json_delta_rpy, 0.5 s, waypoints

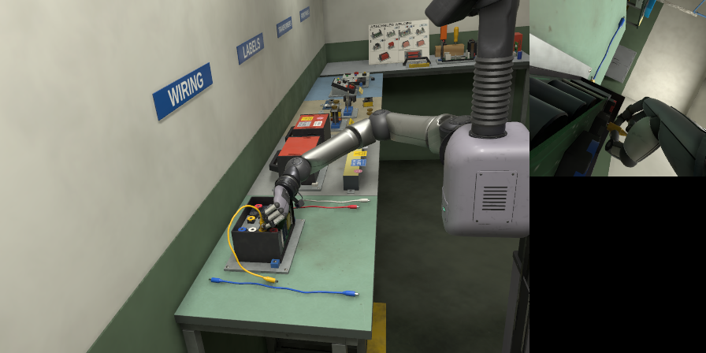R 558 -16 952, 74 50 -46, -50 86 12, 1, tips 13 29 90, 15 46 92, 5 38 53, -8 36 47. Base. Camera 236 927 1523, 27 -87 -40, -96 -24 -12

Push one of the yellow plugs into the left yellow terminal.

{"arm": {"position": {"x": 2.9, "y": -3.4, "z": -14.0}, "rotation": {"roll": 0.0, "pitch": 0.1, "yaw": -0.1}, "grip": 0.00, "thumb": {"thumb_x": 6.8, "thumb_y": 24.7, "thumb_z": -18.0}, "index": {"index_x": 6.2, "index_y": -23.1, "index_z": -20.1}, "middle": {"middle_x": 0.0, "middle_y": -0.5, "middle_z": 0.4}, "ring": {"ring_x": 0.0, "ring_y": -1.4, "ring_z": 1.1}}, "base": {"forward": -0.3, "left": -0.1, "turn_left": 0.0}}
